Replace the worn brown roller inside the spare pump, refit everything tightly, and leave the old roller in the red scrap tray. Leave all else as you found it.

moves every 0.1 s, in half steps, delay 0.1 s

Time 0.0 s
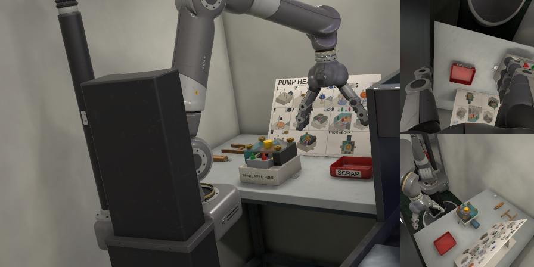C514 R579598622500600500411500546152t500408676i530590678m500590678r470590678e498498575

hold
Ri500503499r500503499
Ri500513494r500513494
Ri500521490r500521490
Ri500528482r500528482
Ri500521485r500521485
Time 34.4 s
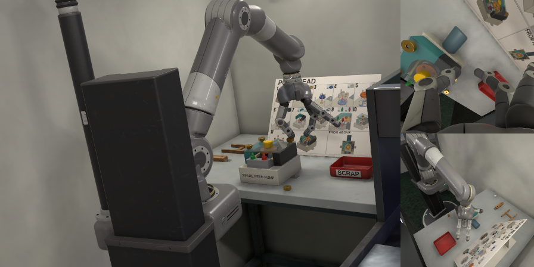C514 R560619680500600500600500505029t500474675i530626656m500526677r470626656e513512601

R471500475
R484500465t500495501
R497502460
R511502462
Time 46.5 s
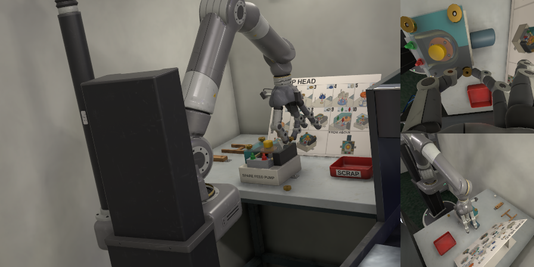C514 R553618674500600500564500577018t500478675i530613667m500519678r470613667e512508594

R500500500500400502500
R500498500500406500500
R500486500500442500500
R500474500
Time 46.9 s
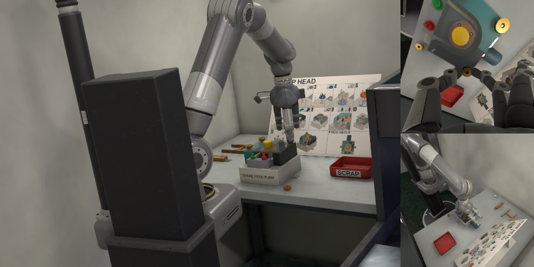C514 R553618674500600500498500600018t500478675i530613667m500519678r470613667e516509592

R502480500
hold
R500500500
hold
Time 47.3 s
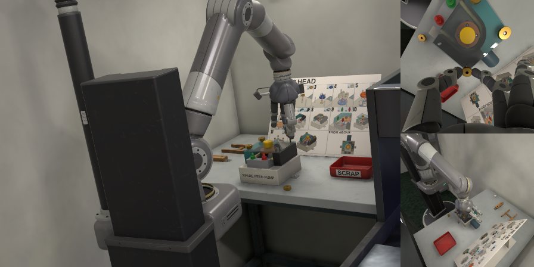C514 R554615674499600500495500600018t500478675i530613667m500519678r470613667e515509591

hold
hold
hold
R494478501500504498500
R482456500500508498500
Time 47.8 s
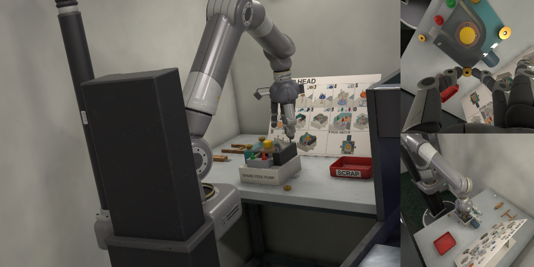C514 R553613674500600500496500600018t500478675i530613667m500519678r470613667e514508591

R451450501500514500500
R419462501500518500500
R398484504500518500500
R388502502500520500500
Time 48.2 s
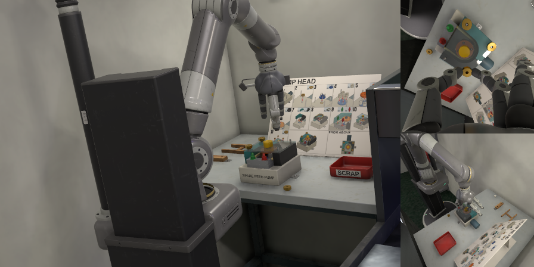C514 R537605674500600500509500600018t500478675i530613667m500519678r470613667e503502588

R388520502500520502500
R390532503500520502500
R399548503500520500500
R409562503500520500500
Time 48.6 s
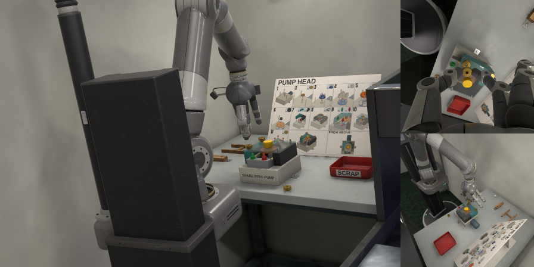C514 R513613674501600500525500597018t500478675i530613667m500519678r470613667e494500588

R427578503500520502500e508512527
R446588502500520502500e518518535
R465586500501516502500e518520537
R478576499502514500500e518520537
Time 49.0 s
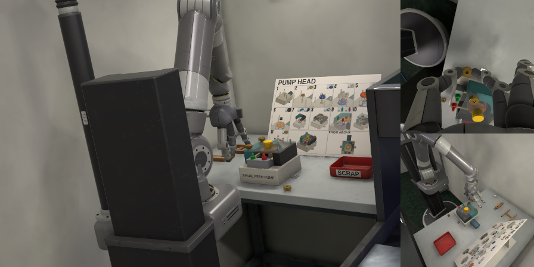C514 R500631675500600500539500592018t500478675i530613667m500519678r470613667e497503596

R488566499500512500500
R496556499502510500500
R500540500502506500500
R500528500
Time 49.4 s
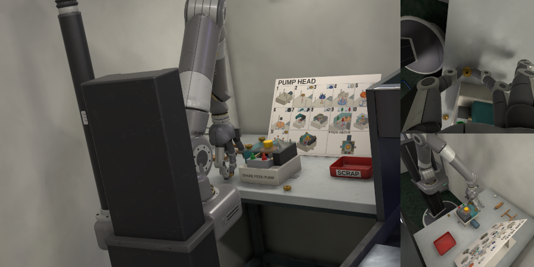C514 R498644675500600500546500589018t500478675i530613667m500519678r470613667e500507602

R500514500
hold
Ri500503498r500503498
R500504500t500509497m500485495
hold
Ri500503498r500503498
hold
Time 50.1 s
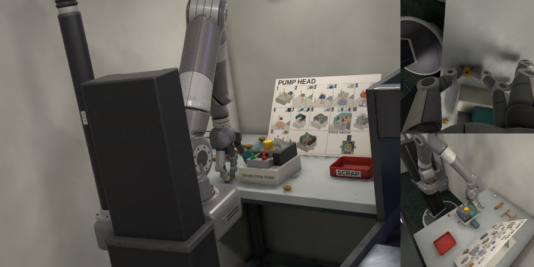C514 R498645675500600500546500589018t500478675i530614666m500519678r470614666e500508603

hold
Rt500505499i500501500m500492498r500501500
Rt500499500i500498501m500499500r500498501
Rt500498500m500501500
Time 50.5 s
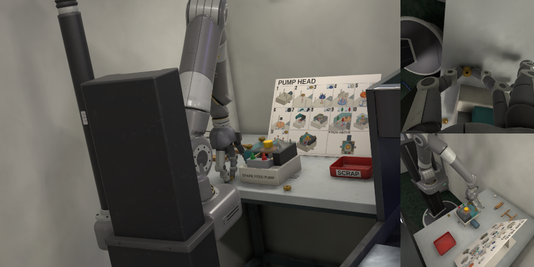C514 R498645675500600500546500589018t500477675i530616664m500519678r470616664e500508603

Rt500497500m500503500
Rt500496500m500504500
Rt500494500i500507495m500507500r500507495
Rt500493501i500506496m500508501r500506496
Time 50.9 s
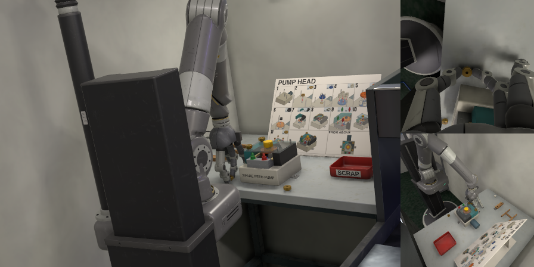C514 R498645675500600500546500589023t500475675i530609669m500522677r470609669e500508603

Rt500492501i500512490m500508501r500512490
Rt500492501i500509492m500507501r500509492
R500504498t500493501m500507501
Rt500494501i500506495r500506495
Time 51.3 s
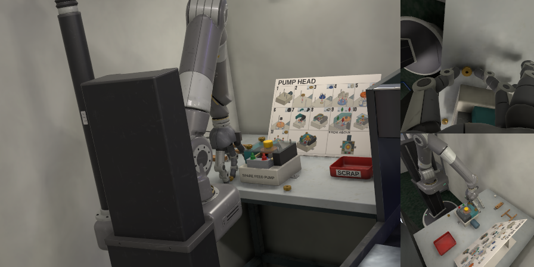C514 R498645675500600500546500589034t500470675i530620660m500527677r470620660e500508603

Rt500499501m500499500
R500490500t500506499i500498502m500490498r500498502
R500468500t500512498i500493506m500482495r500493506
R502436500t500513497m500481494
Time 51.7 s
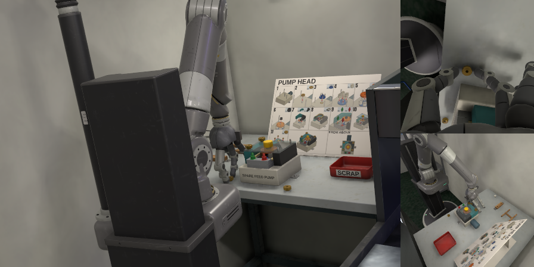C514 R498642675500600500545500589024t500473675i530621660m500520676r470621660e499507601

R508410502t500498501i500504497m500507502r500504497
R515404506500514500500
R520412511500538500500
R526426512498564500500
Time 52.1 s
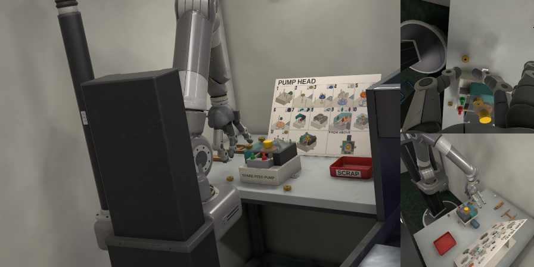C514 R501622676500600501557499582029t500473675i530624658m500525677r470624658e493501592

R527442515498588501500
R533454516500600502500
R539460518500604500500
R540466520500604500500
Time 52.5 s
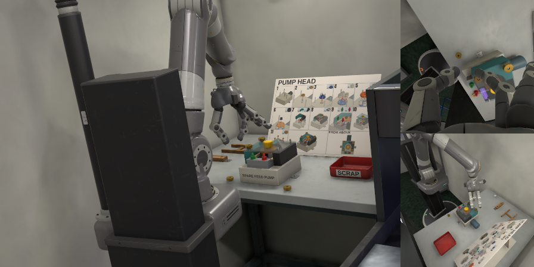C514 R509611680500600500598500522032t500471676i530624657m500527678r470624657e491500592

R544474523498604500500e510508517
R548482524498604500500e516510520
R552488523500606500500
R550492524500604498500
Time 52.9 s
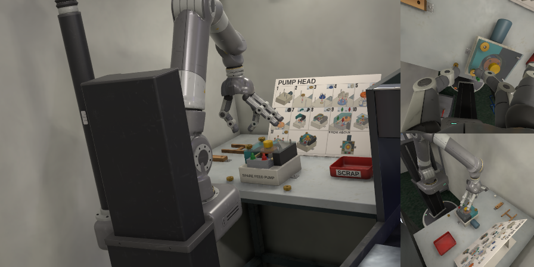C514 R519606685499600500582500443032t500471676i530625657m500527678r470624657e493502596

R550498524500604498500
R546510523500602498500
R539526518500600500500
R528540513500594500500
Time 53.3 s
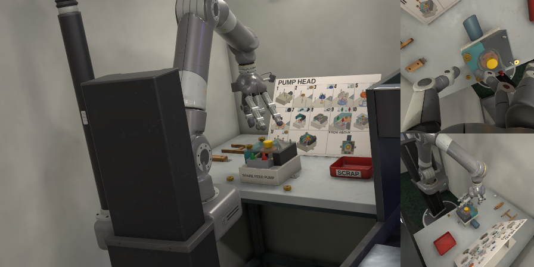C514 R529608690499600500516500401032t500471676i530625657m500527678r470625657e495506604

R515546508500580498500
R505544503500556498500e505510515
R502534500500526498500
R502522499
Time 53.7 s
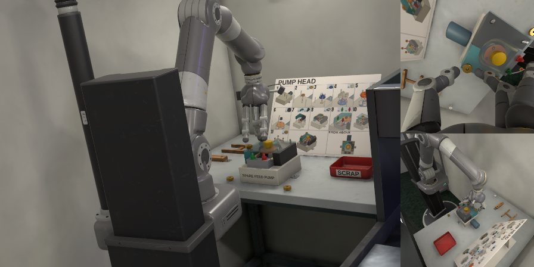C514 R531618691500600500472500404032t500471676i530625657m500527678r470625657e496509608

hold
R498502500
hold
hold
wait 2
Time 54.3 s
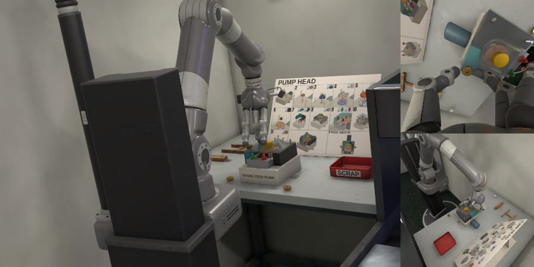C514 R531619691500600500473500404032t500471676i530625657m500527678r470625657e496509608

hold
Rt500507501i500502498m500496501r500502498
Rt500510498m500492497
Rt500511498m500492498
Rt500512497m500494498
Rt500511497m500496499
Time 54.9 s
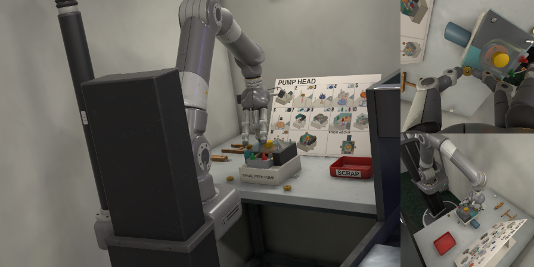C514 R531619691500600500473500404019t500479675i530626655m500521677r470626655e496509608

Rm500495499
Rm500494498
hold
Rt500508498
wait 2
R500500498500456500500
R500500498500412500500
R501500496500398500500
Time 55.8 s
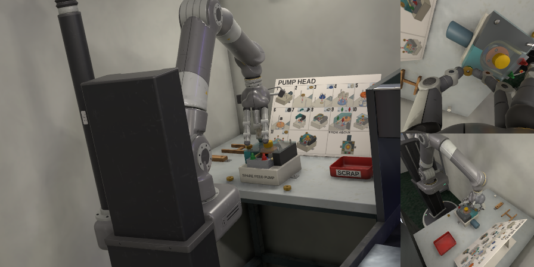C514 R531619691501600500496500400018t500480676i530626655m500522677r470626655e497509608

R501500496500398502500
R500500498500398502500
R502502499500396500500e526504488
R502500499500396500500
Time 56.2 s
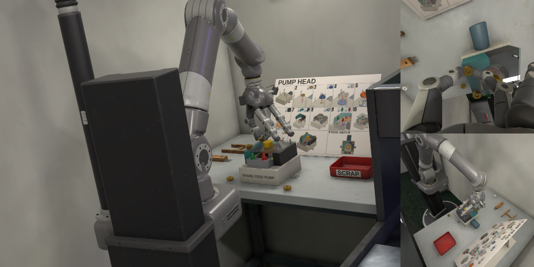C514 R531619691500600500568500427018t500480676i530626655m500522677r470626655e502510606

R504500499500398500500
R504502499500398500500
R504500499502398500500
R504500501502404500500
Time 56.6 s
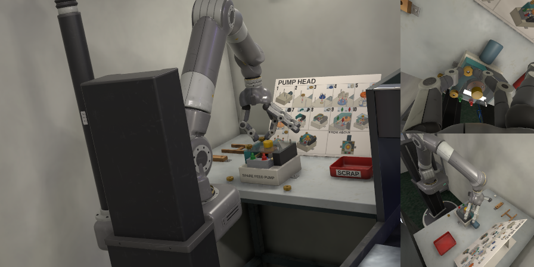C514 R531619691500600500600500497018t500480676i530626655m500522677r470626655e506510604

R504500501500442500500
R504500501500480500500
hold
hold
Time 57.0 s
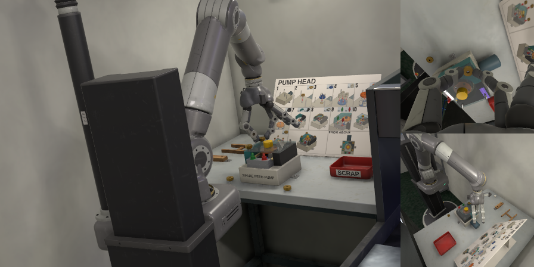C514 R531619691500600500594500533018t500480676i530626655m500522677r470626655e507511603

R513500505t500506498m500495498
R523498506t500502499m500498499
R528498494t500500499m500502500
R533502481t500502499m500505501e512498486
